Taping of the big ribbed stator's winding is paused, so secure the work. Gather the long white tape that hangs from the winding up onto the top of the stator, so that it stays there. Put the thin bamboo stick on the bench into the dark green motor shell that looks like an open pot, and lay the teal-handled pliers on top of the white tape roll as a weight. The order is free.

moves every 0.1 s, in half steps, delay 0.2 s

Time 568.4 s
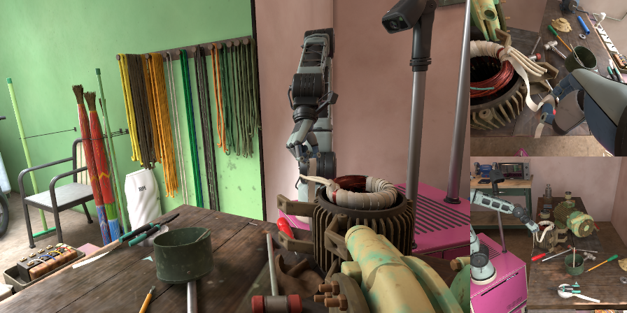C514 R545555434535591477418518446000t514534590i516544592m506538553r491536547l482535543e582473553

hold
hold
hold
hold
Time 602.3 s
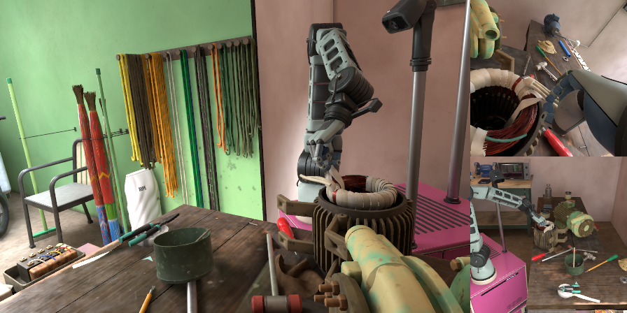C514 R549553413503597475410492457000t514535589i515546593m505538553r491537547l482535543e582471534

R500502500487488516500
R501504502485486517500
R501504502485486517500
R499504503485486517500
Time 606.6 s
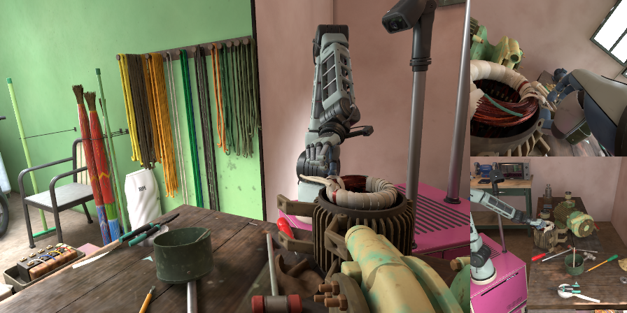C514 R548556413483585451442451435008t514525590i515554591m505536562r491533556l482533550e590472540

R505492489517492500500
R504494492516494502500
R506498491518494502500
R505500487523490502500
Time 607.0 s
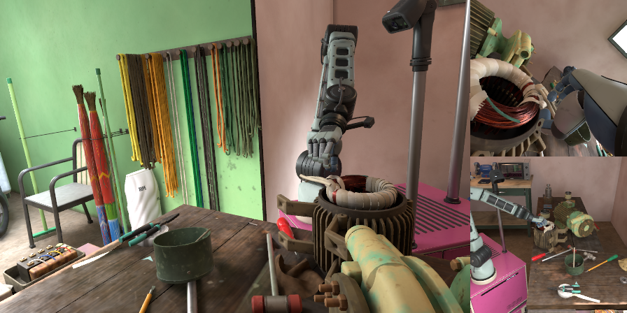C514 R549553412486593466449464422008t514525590i515554591m505536562r491533556l482533550e595473538

R504504485526488502500
R507506486527488501500
R505508487526490502500
R503512491520492501500
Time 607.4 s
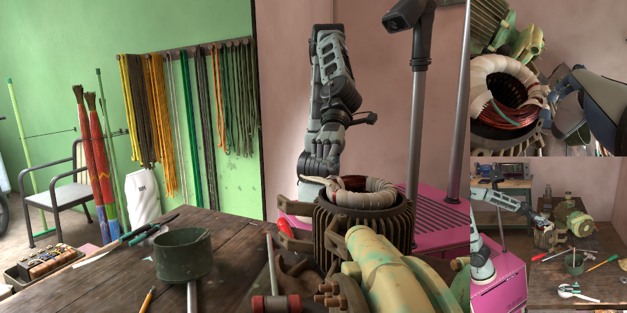C514 R550554410486597480454476414008t514525590i515554591m505536562r491533556l482533550e583472536

R502510496513494501500
R502504499506498501500
hold
hold
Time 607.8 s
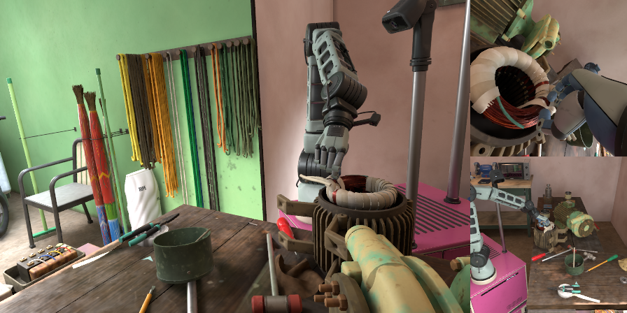C514 R551556408486599494460489409008t514525590i515554591m505536562r491533556l482533550e578471530

hold
R503500501
hold
R501502502
R501504502
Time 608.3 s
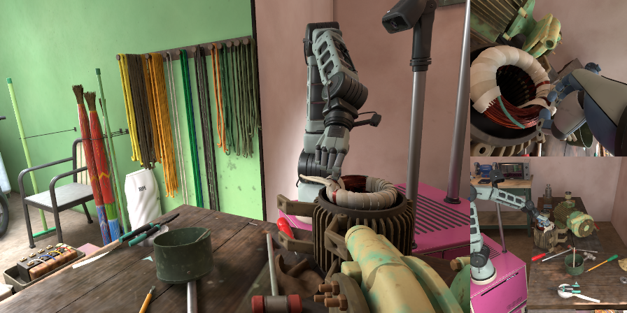C514 R551556408486599495460490409008t514525590i515554591m505536562r491533556l482533550e578471530

hold
R502502499
R500498500
hold
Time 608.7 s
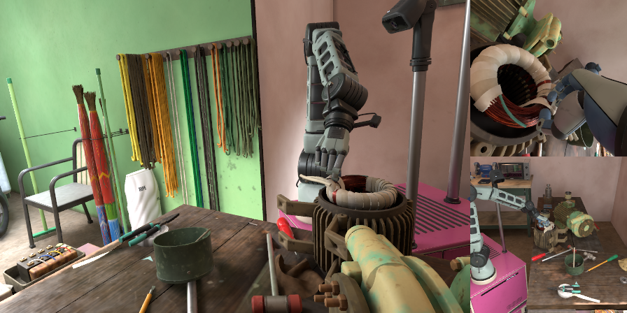C514 R551557408486599495460490409008t514525590i515554591m505536562r491533556l482533550e578471530

hold
hold
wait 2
R502500499506500498500
R502500499509500496500
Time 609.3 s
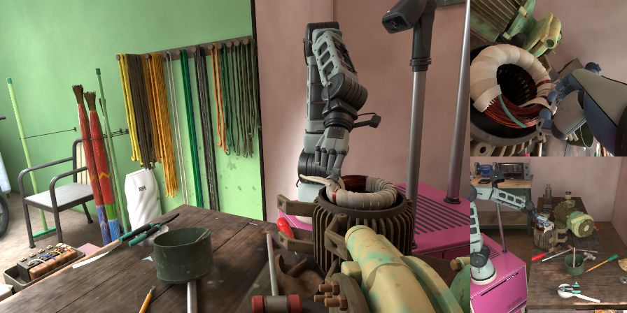C514 R551557408486599495460490409008t514525590i515554591m505536562r491533556l482533550e578471530

R502500499511500495500
R501500502511498495500
hold
R503500501502500499500
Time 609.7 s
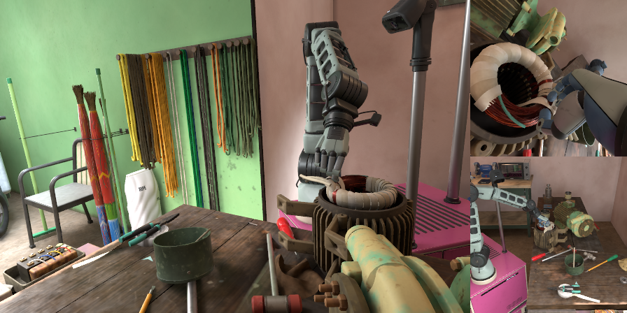C514 R551557408489599502460497408008t514525590i515554591m505536562r491533556l482533550e576471528

hold
hold
Rt500503500i500496500
Rt500504500
Ri500496500
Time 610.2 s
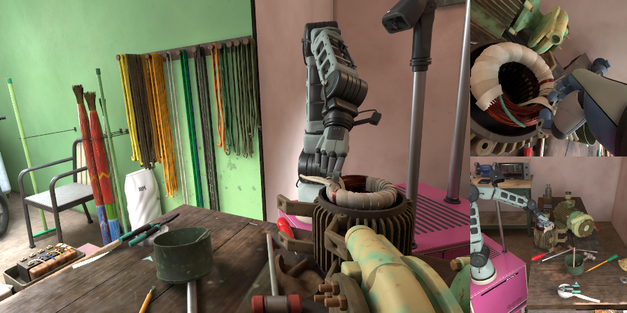C514 R551557408490599503460499408008t514525590i515554591m505536562r491533556l482533550e576471527

hold
Rt500501500
Rt500501500
Rt500498500i500499500
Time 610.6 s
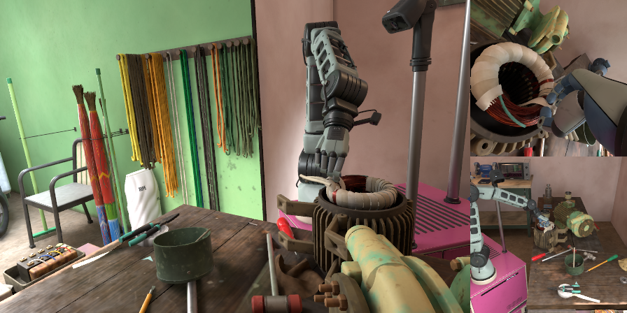C514 R551557408490599503460499408002t514528590i515550591m505536562r491533556l482533550e576471527

Rt501501499i501496499m500500499r500500498l500500499
Rt501505498i501494498m500500497r500500497l500500498
Rt501506497i501494497
Rt500505498i500495498m500500497r500500497l501500498
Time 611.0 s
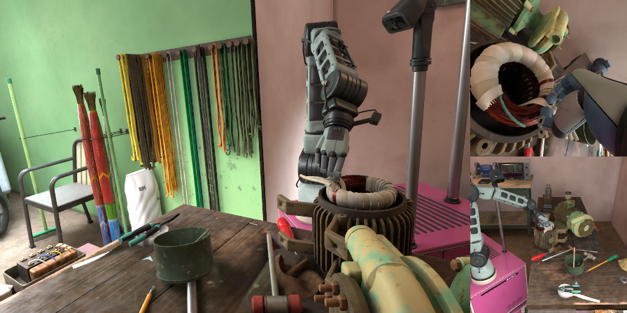C514 R551557408490599503460499408001t514528590i515549591m505536562r491533556l482533549e576471527

Rt500502500i500498500m500500497l501500498
Rt500500501i500499501r500500498
Rm500500497r500500498l500500498
Rm500501499r500501499l500501499
Rm500500501
Ri500500501m500500502r500501501l500500501
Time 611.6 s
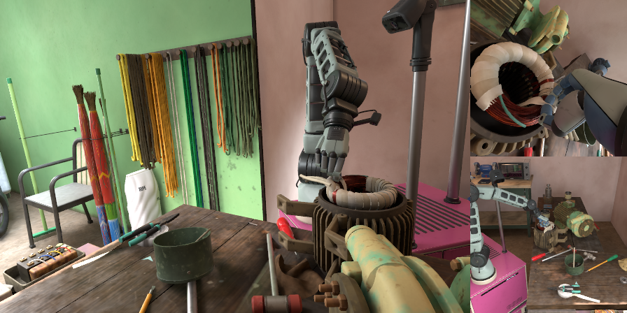C514 R551557408490599503460499408000t515532590i516544591m506536556r492533551l482533545e576471527

Rt500500501m500500503l500499502
Rr500500502l500499502
Rm500500502r500500502l500500502
Rm500500502r500500502
Rl501500502
